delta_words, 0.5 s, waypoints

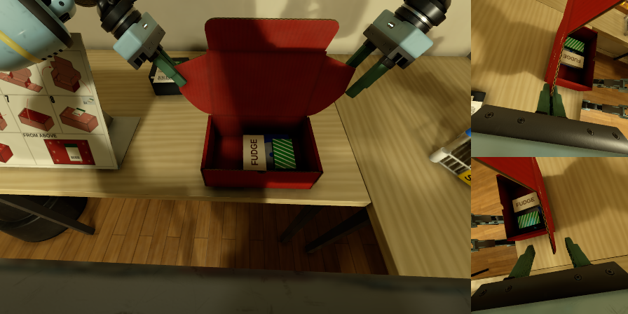R 242 256 370, -46 89 -7, 5 10 99, 60. L -121 259 386, 58 81 -7, 2 -10 -99, 2. Base. Head 2 56. Camera 1242, 0 83 56, 100 0 0

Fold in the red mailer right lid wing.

R right 0 tipaway 0 close 9 L near 1 open 2 B500500500
